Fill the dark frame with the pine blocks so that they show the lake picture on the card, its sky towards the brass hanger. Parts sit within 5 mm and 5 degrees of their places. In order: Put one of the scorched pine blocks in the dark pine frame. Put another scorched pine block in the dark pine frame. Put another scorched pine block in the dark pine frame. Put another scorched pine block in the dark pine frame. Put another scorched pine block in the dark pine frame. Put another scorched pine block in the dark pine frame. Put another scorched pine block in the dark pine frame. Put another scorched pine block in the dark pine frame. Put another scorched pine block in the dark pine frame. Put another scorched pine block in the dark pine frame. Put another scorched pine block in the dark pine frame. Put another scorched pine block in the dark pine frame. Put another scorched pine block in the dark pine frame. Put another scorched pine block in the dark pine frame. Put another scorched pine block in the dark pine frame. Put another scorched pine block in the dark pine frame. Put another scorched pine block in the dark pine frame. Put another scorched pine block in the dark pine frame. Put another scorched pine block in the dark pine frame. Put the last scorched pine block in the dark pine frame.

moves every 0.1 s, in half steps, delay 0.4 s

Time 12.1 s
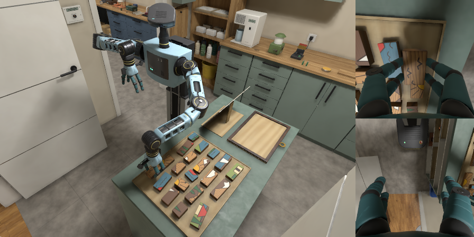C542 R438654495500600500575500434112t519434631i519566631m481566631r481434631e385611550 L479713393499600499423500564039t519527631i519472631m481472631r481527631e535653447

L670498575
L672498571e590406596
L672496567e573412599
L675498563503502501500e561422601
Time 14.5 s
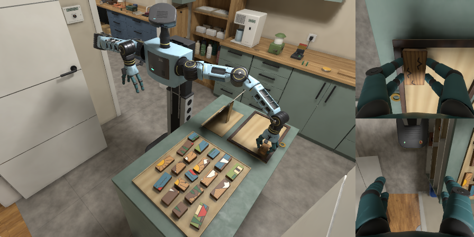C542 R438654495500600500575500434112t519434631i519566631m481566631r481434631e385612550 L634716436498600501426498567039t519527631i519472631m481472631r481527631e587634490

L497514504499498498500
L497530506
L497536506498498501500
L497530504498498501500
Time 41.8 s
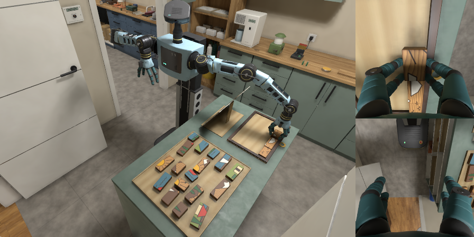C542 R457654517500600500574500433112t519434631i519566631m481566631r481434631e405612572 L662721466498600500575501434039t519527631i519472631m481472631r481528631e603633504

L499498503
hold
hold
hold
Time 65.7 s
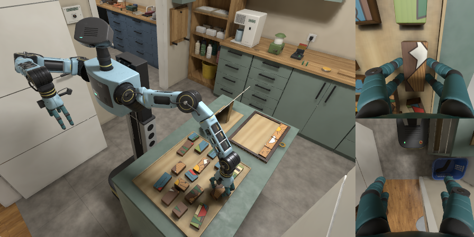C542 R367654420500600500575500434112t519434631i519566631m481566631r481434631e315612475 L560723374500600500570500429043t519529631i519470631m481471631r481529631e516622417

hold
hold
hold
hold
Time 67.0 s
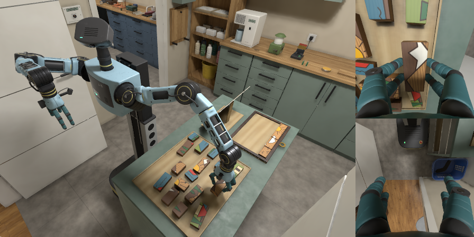C542 R368654421500600501575500434112t519434631i519566631m481566631r481434631e316612476 L559711374500600500575500433039t519528630i519472631m481472631r481528631e515614421

B436500499
B432499499
B429499499
B428500499
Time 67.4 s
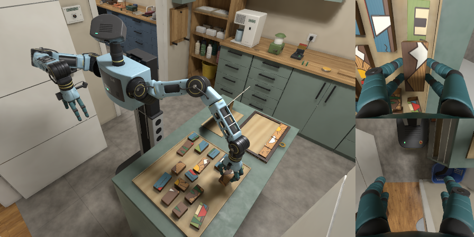C542 R382654437500600500575500433112t519434631i519566631m481566631r481434631e327612489 L572711388500600500575500433039t519528630i519472631m481472631r481528631e526614433

B428500499
B429500499
L498498501 B433500499
B438500499
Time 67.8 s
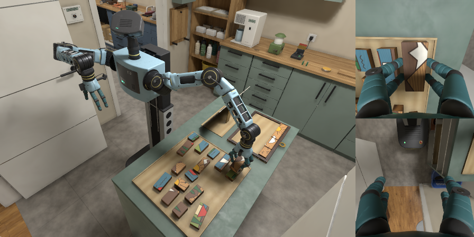C542 R400654458500600500574500433112t519434631i519566631m481566631r481434631e345612510 L590711409500600500574500433039t519528630i519472631m481472631r481528631e544614453

B445500499
B452500499
B461500499
B470500500
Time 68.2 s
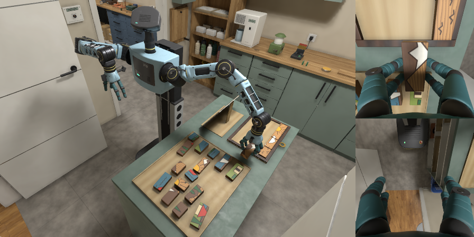C542 R419654479500600500574500433112t519434631i519566631m481566631r481434631e364612531 L609711430500600500574500433039t519528630i519472631m481472631r481528631e563614474

B480500500
B490500500
hold
hold
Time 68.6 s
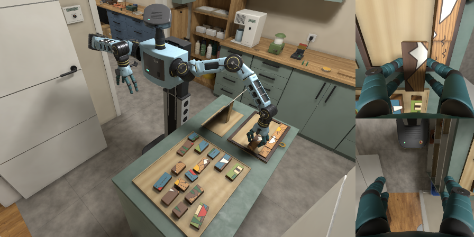C542 R431654493500600500574500433112t519434631i519566631m481566631r481434631e378612547 L621711443500600500574500433039t519528630i519472631m481472631r481528631e576614489

hold
hold
hold
L507506512498500501500
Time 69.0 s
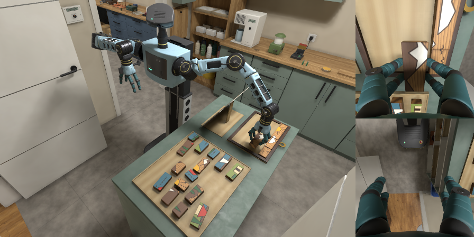C542 R433654496500600500574500433112t519434631i519566631m481566631r481434631e381612551 L623711446500600500574500433039t519528630i519472631m481472631r481528631e580614493

L511512519497500502500
L515520523497498502500
L516522525495498503500
L512534521
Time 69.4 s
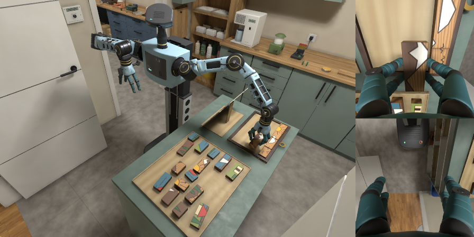C542 R433654495500600500574500433112t519434631i519566631m481566631r481434631e381612551 L623711446500600500574500433039t519528630i519472631m481472631r481528631e580614493

L506544515
L499548507
L499540503
L496528497
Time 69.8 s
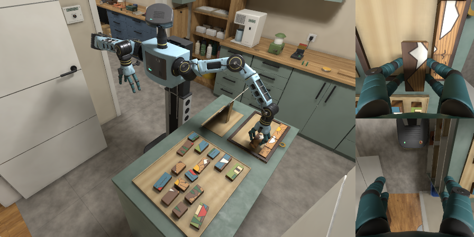C542 R433654495500600500574500433112t519434631i519566631m481566631r481434631e381612551 L625715449498600498574500433039t519528630i519472631m481472631r481528631e581616495

L494516497
L494508497
hold
hold
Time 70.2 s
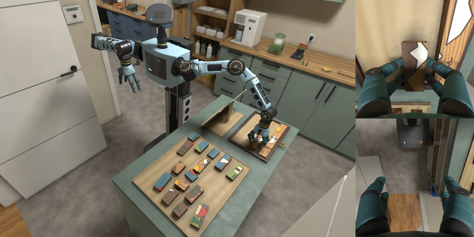C542 R433654495500600500574500433112t519434631i519566631m481566631r481434631e381612551 L626722450498600497575500433039t519528630i519472631m481472631r481528631e582620494

hold
L497496504492500490500t500493499i500511497m500511497r500489497
L496494505486500483500t500498499i500504499m500504499r500496499
L497490506477500476500t500501500i500499500m500499500r500501500
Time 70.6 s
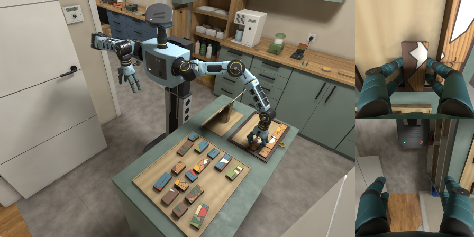C542 R433654495500600500574500433112t519434631i519566631m481566631r481434631e381612551 L625723449498600498575500433039t519527630i519472631m481472631r481528631e582621493

L497490504474500473500t500503500i500497500m500497500r500503500
L503490501474500473500t500503500m500497500r500503500
L506490494478500478500i500498500
L512492489485500485500
L516496484m500499500
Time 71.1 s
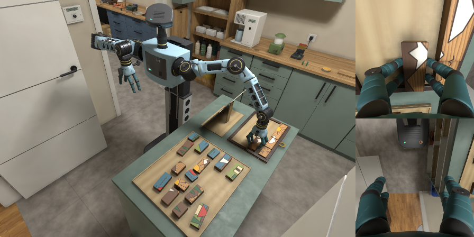C542 R433654495500600500574500433112t519434631i519566631m481566631r481434631e381612551 L625723449505600492574491434041t519529630i519471631m481471631r481529631e582617495

L521498484
L519498485499500498500
L515498489
hold
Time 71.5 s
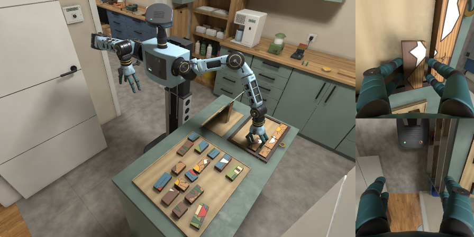C542 R433654495500600500574500433112t519434631i519566631m481566631r481434631e381612550 L626722448518596480572473436047t519531630i519468631m481469631r481531631e580612497

L503494501
L497490506
L493478508
L488466507
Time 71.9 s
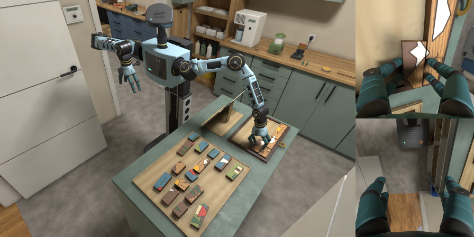C542 R433654495500600500574500433112t519434631i519566631m481566631r481434631e381612550 L629722445519596479572472436047t519532630i519468631m481468631r481532631e581614496

L472458495
L450456480501500502500t500501500
L412466457502500503500r500501500
L377480436506500506500e453454441
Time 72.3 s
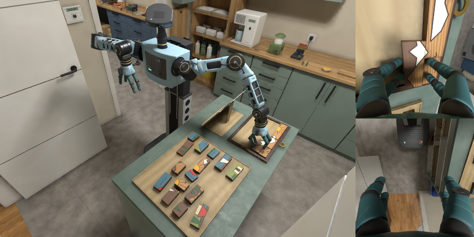C542 R433654495500600500574500433112t519434631i519566631m481566631r481434631e381612551 L629721445519596479572472436047t519532630i519468631m481468631r481532631e581613496

L351492423507500508500
L337498417509500509500
L331500418510498510500
L326502423510498510500
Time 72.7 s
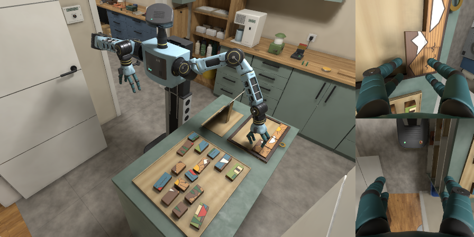C542 R433654496500600500574500433112t519434631i519566631m481566631r481434631e381612550 L623714443519596479572472436048t519532630i519468631m481468631r481532631e577606495

L325500428509498511500
L323500434509498511500
L320498440510498513500e446500445
L318498446510498513500
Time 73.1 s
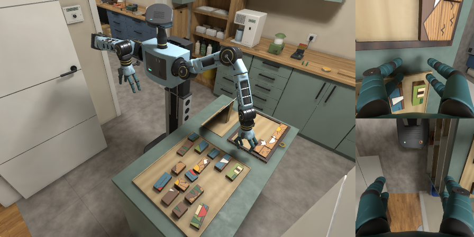C542 R433654495500600500574500433112t519434631i519566631m481566631r481434631e381612550 L599713430516597484573477435048t519532630i519468631m481468631r481532631e567600482

L318498448510500513500
L318498453510498513500
L315498456509498511500
L316496461509498511500
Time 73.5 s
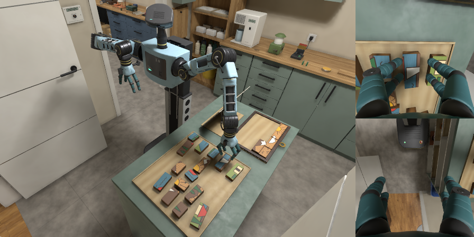C542 R433654495500600500574500433112t519434631i519566631m481566631r481434631e381612551 L572713419512599489575484435048t519532630i519468631m481468631r481532631e556598471

L317496463506500510500
L324496468506500510500
L350496474505498509500
L382496481504498507500
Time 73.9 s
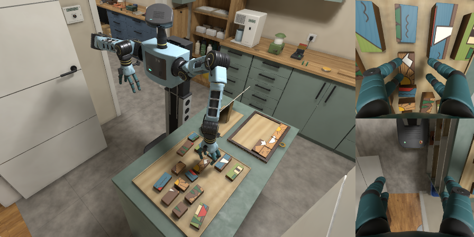C542 R433654495500600500574500433112t519434631i519566631m481566631r481434631e381612551 L544713411506600495576492435048t519532630i519468631m481468631r481532631e548600463

L425496489
L460496495500500504500
hold
hold
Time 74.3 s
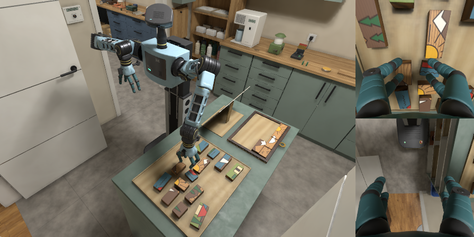C542 R433654495500600500574500433112t519434631i519566631m481566631r481434631e381612550 L517713405503600499576497436048t519532630i519468631m481468631r481532631e536603455

hold
hold
L502526499498498501500t500502500i500498500m500497500r500502500
L503550498500496500500
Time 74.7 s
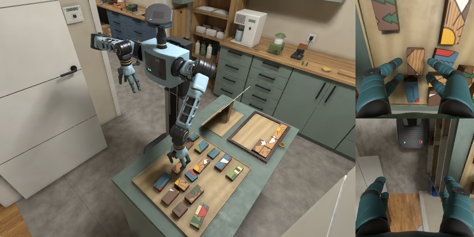C542 R433654495500600500574500433112t519434631i519566631m481566631r481434631e382612550 L507713404501600500577500436048t519532630i519468631m481468631r481532631e532605453

L504558500t500502501
L503546501
hold
L500510504
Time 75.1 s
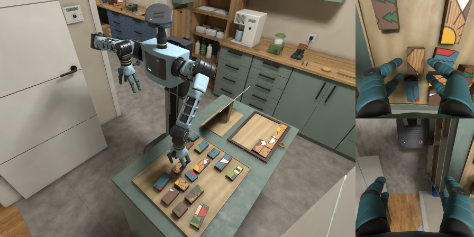C542 R433654495500600500574500433112t519434631i519566631m481566631r481434631e382612550 L507714403500600500577500436049t519533630i519468631m481468631r481532631e532605453

L500500504498500501500
hold
hold
hold
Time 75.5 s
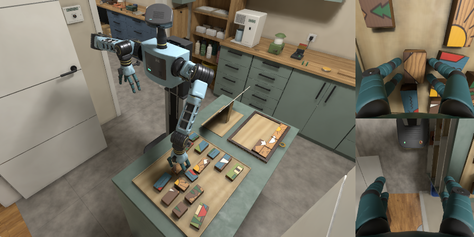C542 R433654495500600500574500433112t519434631i519566631m481566631r481434631e382612550 L507722403500600501578500437052t519535631i519466631m481465631r481534631e531610450

L499500503t500495500i500505501m500505501r500495501
L499500503
Lt500495499i500505500m500505500
L499496503t500495500i500505500m500505500r500495500
L499492503t500495500i500506500m500506500r500494500
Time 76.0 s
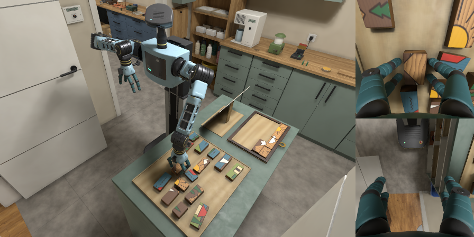C542 R433654495500600500574500433112t519434631i519566631m481566631r481434631e382612550 L507722403500600500578500437052t519535631i519466631m481465631r481534630e531611450

L501484502t500499500i500502500m500502500r500498500
L502460503t500496499i500507498m500507498r500493498
L511438503t500493498i500513496m500513496r500487496
L551428501t500490497i500517495m500516495r500484495
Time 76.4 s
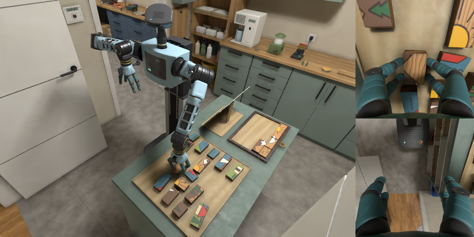C542 R433654495500600500574500433112t519434631i519566631m481566631r481434631e382612550 L507723403500600500578500437042t519529631i519471631m481470631r481529631e531611450

L600434499i500516496m500515496
L645454497i500515496r500485496
L672474496t500491498
L685490500502502499500
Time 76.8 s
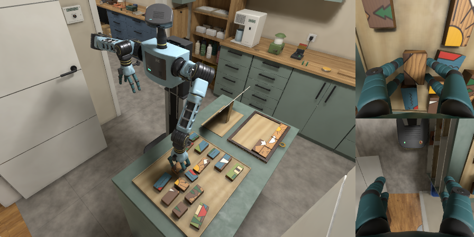C542 R433654495500600500574500433112t519434631i519566631m481566631r481434631e381612550 L508718403500600500578500437040t519528631i519472631m481472631r481528631e532608451

L688498505
L687500519501504497500
L684500535
L682500552
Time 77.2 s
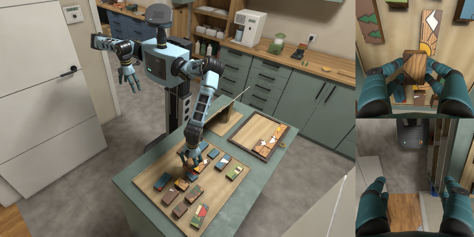C542 R433654495500600500574500433112t519434631i519566631m481566631r481434631e382612550 L526709402499600499578500437039t519528630i519472631m481472631r481527631e544604458

L679500567
L675500579499502498500
L670500591
L666500600
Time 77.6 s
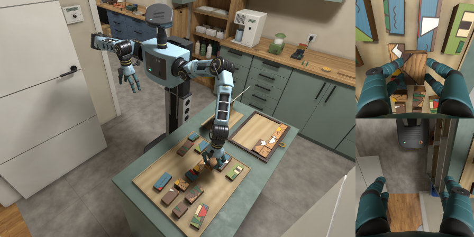C542 R433654495500600500574500433112t519434631i519566631m481566631r481434631e381612551 L555709403499600500577501436039t519528630i519472631m481472631r481527631e557607464

L659502608501502497500
L652500612
L642500611
L619498598
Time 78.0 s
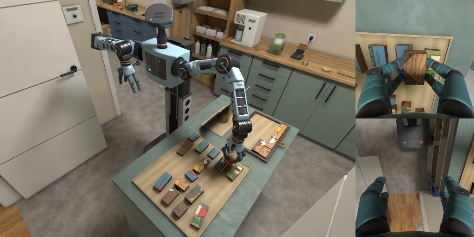C542 R433654495500600500574500433112t519434631i519566631m481566631r481434631e381612551 L582709414499600499576501436039t519528630i519472631m481472631r481527631e565607472

L592500579
L558500550
L529498527
L511498512
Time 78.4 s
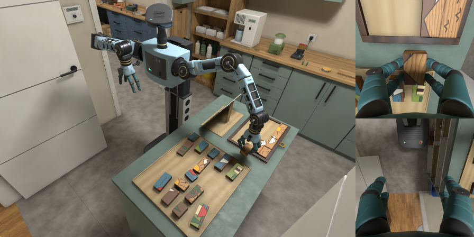C542 R433654495500600500574500433112t519434631i519566631m481566631r481434631e381612551 L606710430499600499576500435039t519528630i519472631m481472631r481527631e571608480

hold
hold
L499498503500502500500
hold
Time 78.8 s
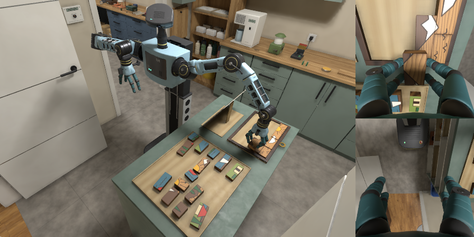C542 R433654495500600500574500433112t519434631i519566631m481566631r481434631e381612551 L618710440499600499576500435039t519528630i519472631m481472631r481527631e574609484

L499498503
hold
B499500500
B491500500
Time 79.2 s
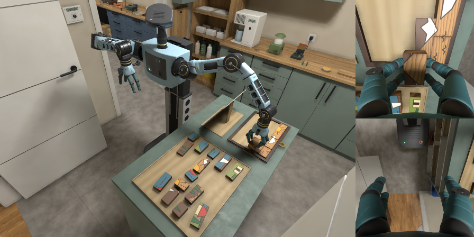C542 R433654495500600500574500433112t519434631i519566631m481566631r481434631e381612551 L618710440500600500576500435039t519528630i519472631m481472631r481527631e574609484

B477500501
B461499501
B449499502
B443498502
B445499502
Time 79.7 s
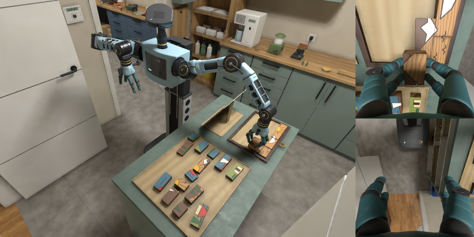C542 R433654496500600500574500433112t519434631i519566631m481566631r481434631e382612551 L618710440500600500575500434039t519528630i519472631m481472631r481527631e575609485

B453499501
B467499501
B484499501
hold
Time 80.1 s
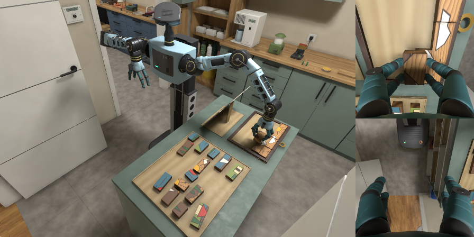C542 R447654511500600500574500433112t519434631i519566631m481566631r481434631e394612565 L632710456500600500576500435039t519528630i519472631m481472631r481527631e588609500

hold
hold
hold
hold
